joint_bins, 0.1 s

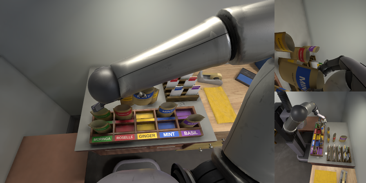R joints 140 20 71 130 -85 -96 87, 360 -36 235, -3 -53 -85, 100 0 -3, 28, tips 12 17 105, 20 58 105, 5 57 106, -8 35 50. Torso joints 789. Base. Head -4 57. Camera 125 1 588, 54 -4 -84, -7 -100 0

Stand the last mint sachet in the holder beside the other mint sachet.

128 126 128 127 128 128 128 42 128 128 128 128 128 128 128 128 128 128 128 128 128 117 111 128 128 128
